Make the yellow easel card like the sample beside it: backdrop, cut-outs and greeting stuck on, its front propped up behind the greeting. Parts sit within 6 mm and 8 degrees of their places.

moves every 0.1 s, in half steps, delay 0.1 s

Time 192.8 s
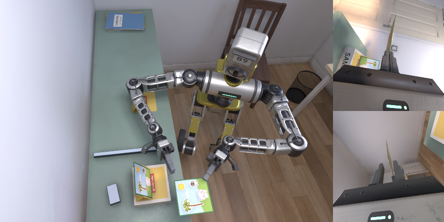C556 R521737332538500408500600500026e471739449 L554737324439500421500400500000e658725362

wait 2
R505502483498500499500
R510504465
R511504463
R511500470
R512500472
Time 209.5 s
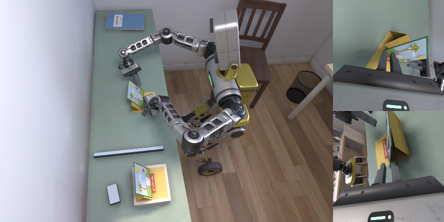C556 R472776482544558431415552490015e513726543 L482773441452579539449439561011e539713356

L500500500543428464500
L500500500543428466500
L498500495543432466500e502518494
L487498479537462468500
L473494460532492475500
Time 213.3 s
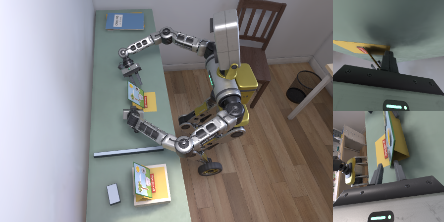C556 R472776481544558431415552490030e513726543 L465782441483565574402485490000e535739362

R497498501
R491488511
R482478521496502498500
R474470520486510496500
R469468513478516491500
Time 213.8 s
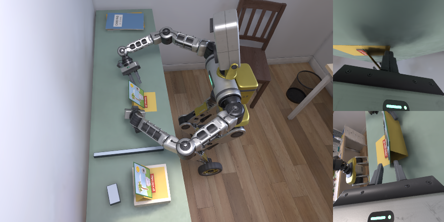C556 R470773484544557430415552490030e513726543 L465782442478564574403479490000e536739360

R466468508474520489500
R468468504472522488500
R467468506472522488500
R467468506472520488500
R472474504476516490500
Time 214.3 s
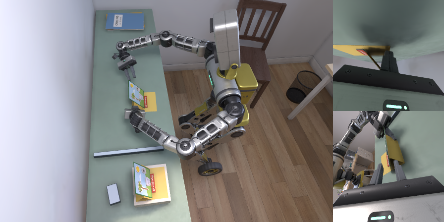C556 R461764487533534412419558492030e513731542 L466782442478564574403479490000e536739360

R480482502483512493500
R488490502491508496500
hold
hold
hold
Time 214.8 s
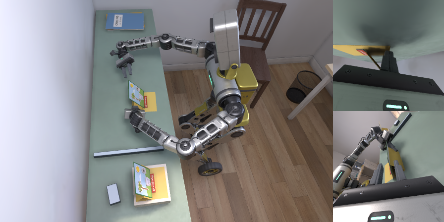C556 R456760487526520406422562492030e513735541 L465782442479564574403479490000e536739360

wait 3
R507502483502500501485
R514504467
R515506465
R510506472
R506506476
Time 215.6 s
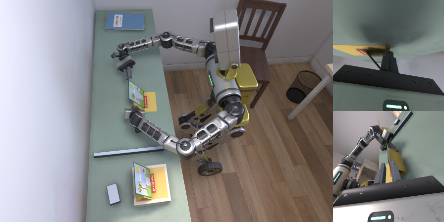C556 R459761482526521406421561492015e514734544 L466782442479564574403479490000e536739360

R505504478
R504502484
hold
hold
R499500502500500500485
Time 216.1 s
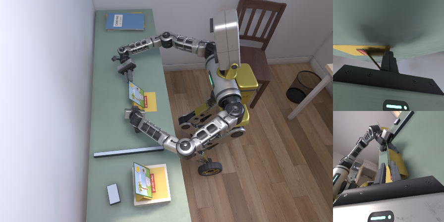C556 R460762477526521406421561492015e514734544 L465782442479564574403479490000e536739360

hold
hold
hold
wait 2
R500492494498500504500e503488503
R501484487500500506500
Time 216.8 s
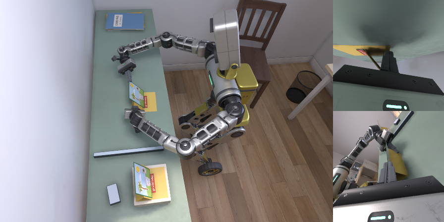C556 R460762477526521406421561492000e514734544 L465782442479564574403479490000e536739360

R501484487500500506500 L500500500500500504500
R503488488498500506500 L500500500499500508500
R503492488498500506500 L503502499498500510500
R502494490500500504500 L503502499499500513500
R501494492 L504502502499500513500
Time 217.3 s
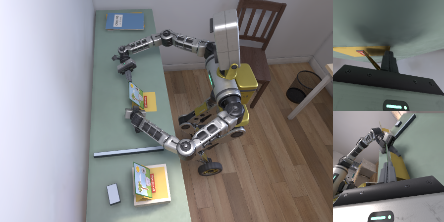C556 R460758474525521405418557491000e515732545 L466782442475563573404474490000e537740359

R500496494499500502500 L502500501500500511500
L502500501500500506500
hold
L500500500
hold
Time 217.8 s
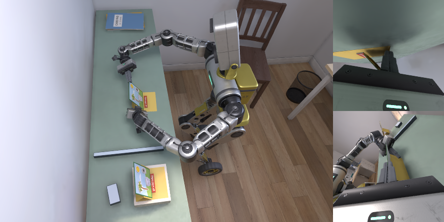C556 R460757473524522405417555491000e515731545 L466782442470562573406466490000e539740357

hold
hold
hold
R504498502499500508500 L502500501500500506500
R510498502498500514500 L502502501497500512500
R512498503498500510500 L503502499498500514500
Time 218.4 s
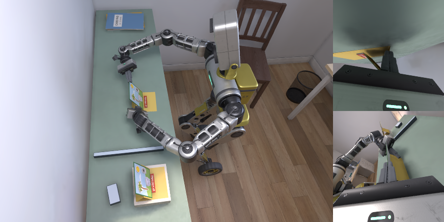C556 R461757473523522405415552491000e515731546 L466782442468561573407463490000e539740357

R510502502498500504500 L503502499498500514500
R508506501 L503502499498500514500
R506506500501500498500 L502502501499500513500
L502502501499500508500e502494496
R498502499
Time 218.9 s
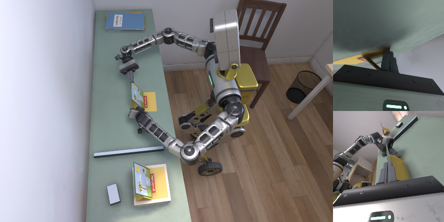C556 R463758473523522405414550491000e517731550 L467783442460557572413452491000e541741354

R496502500
hold
R498502499
hold
R498502499
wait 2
R500502500
R500500500
hold
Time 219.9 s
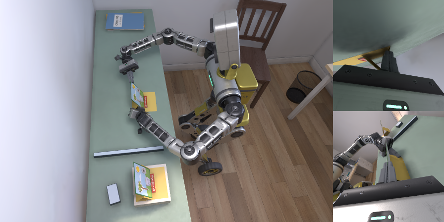C556 R463758473523522405414550491000e516731549 L467783442460557572413451491000e541740354

R500500500499500502510
R500500500499500502507
L500500500
hold
hold
